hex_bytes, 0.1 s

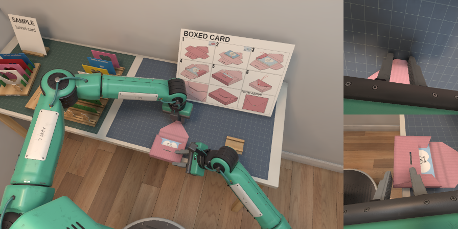R -32 885 328, -75 60 27, 21 -17 96, 34. L -26 902 504, 0 100 1, 95 0 -31, 29. Base. Camera 914, -5 86 51, 100 6 0

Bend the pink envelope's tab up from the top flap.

800800800800800800B0D8018067DA800800800C5D800800800
